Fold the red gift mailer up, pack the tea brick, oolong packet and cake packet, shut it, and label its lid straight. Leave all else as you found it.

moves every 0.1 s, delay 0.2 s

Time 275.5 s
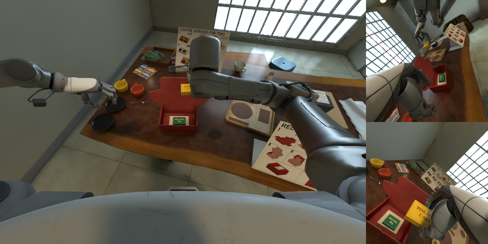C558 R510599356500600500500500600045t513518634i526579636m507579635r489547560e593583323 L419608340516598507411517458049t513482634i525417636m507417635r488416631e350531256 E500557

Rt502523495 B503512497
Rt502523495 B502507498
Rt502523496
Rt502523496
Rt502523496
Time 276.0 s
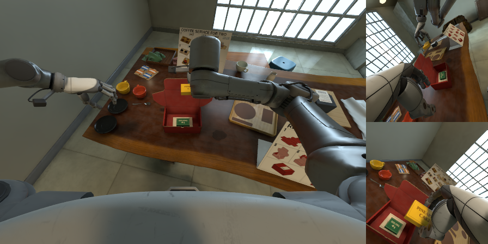C558 R510599356500600500500500600045t513518634i526579636m507579635r489547560e593583323 L419608340516598507411517458049t513482634i525417636m507417635r488416631e350531256 E500557

Rt502523495
Rt502523495
Rt502523495
Rt502523496
Rt502523496
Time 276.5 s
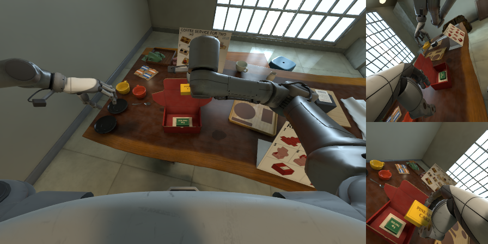C558 R510599356500600500500500600045t513518634i526579636m507579635r489547560e592583323 L419608340516598507411517458049t513482634i525417636m507417635r488416631e349531257 E500557

Rt502523496
Rt502523495
R497510501t502523495e502496501
R491531504t502523495e505490502
R488547507t502523496e503495501
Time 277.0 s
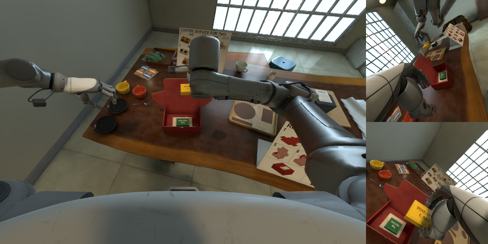C558 R510599356500600500500500600045t513518634i526579636m507579635r489547560e592583323 L419608340516598507411517458049t513482634i525417636m507417635r488416631e349531257 E500557

R488552508t502523496e497510497
R489552508t502523496e494522493
R491552507t502523495e492527490
R492552506t502523495e493525490
R493551506t502523495e492529487
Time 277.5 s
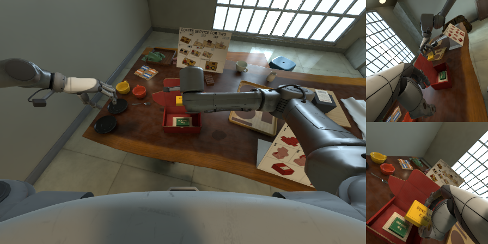C558 R503624361501600500500500600045t513518634i526579636m507579635r489547560e591585322 L419608340516598507411517458049t513482634i525417636m507417635r488416631e349531257 E500557

R495550506t502523496
R497550505t502523496
R498548504t502523496
R500544502t502523495
R500541499t502523495e494516490
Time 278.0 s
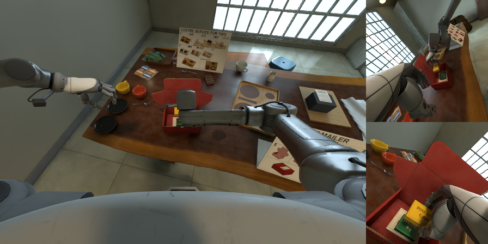C558 R500651364501600500500500600045t513518634i526579636m507579635r489547560e587599316 L419608340516598507411517458049t513482634i525417636m507417635r488416631e349531257 E500557

R501539498t502523495e494514491
R501533498t502523496e495512491
R501522499t502523496
R501511499t502523496
R501504499t502523495
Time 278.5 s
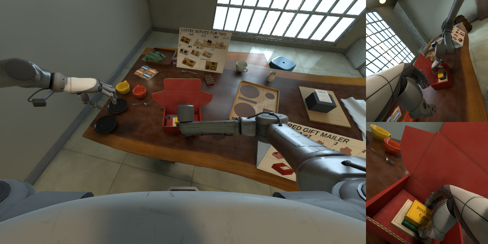C558 R500672365501600500500500600045t513518634i526579636m507579635r489547560e584607310 L419608340516598507411517458049t513482634i525417636m507417635r488416631e349531257 E500557

Rt502523495i498488497
R501499499t502523495
Rt502523496
Rt502523496
Rt502523496
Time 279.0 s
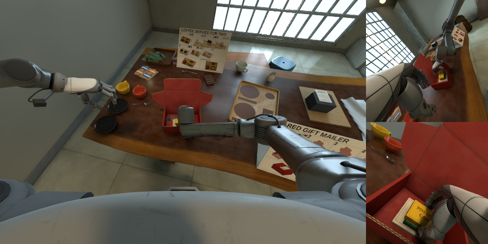C558 R500674365500600500500500600045t513518634i526578635m507579635r489547560e583609309 L419608340516598507411517458049t513482634i525417636m507417635r488416631e349531257 E500557

Rt502523496i499489498 Lt499503501i500495501m500498501r500501500
Rt502523495 Lt498512502i500486502m500491501r500515494
Rt502524495 Lt496521501i500481501m500481501r500536474
Rt502524495 Lt496523498i500477498m500475499r500538452
Rt502523496 Lt498517497m500479499r502522450
Rt502523496 Lr501505471
Rt502523496 Lr501501490
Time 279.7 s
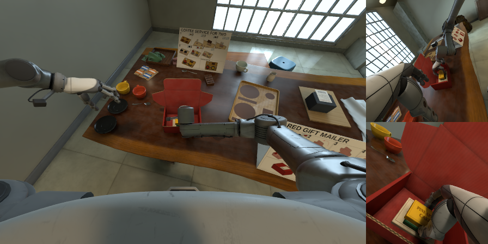C558 R500674365500600500500500600045t513518634i526579635m507579635r489547560e583609309 L419608340516598507411517458080t510498636i525400637m507403637r487444616e349531257 E500557

Rt502523496 Lr500500495
Rt501518497i499491498m500492498 L504499499500501500500t501496501i500503501m500502500
Rt500506499i500497499m500497499 L517501501502507501500t501492501i500507501m500506500
Rt500499500i500501500m500501500 L530504503503514502500t502489501i500510500m500509500
L536505505504517502500t502489500i500511500m500510500
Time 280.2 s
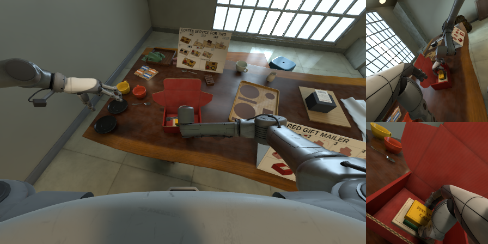C558 R500674365500600500500500600045t513518634i526579635m507579635r489547560e583609309 L419608340516598507411517459104t509509633i525389635m507387635r489457572e349531257 E500557

Ri500501500m500501500 L535505507504517502500t502490500i500509499m500510500
Rt500499500i500501500m500501500 L532507509504517502500t502490500i500509500m500511500
R501497499t500498500i500503500m500503500 L530507511505517503500t502490500i500510500m500511500
R500489499t499494500i500507500m500507500r500499503 L528508512505517502500t502489500i500511500m500511500
R500479499t499495500i500508500m500507500r500499506 L526508514504516502500t502490500i500511500m500511500e517521535
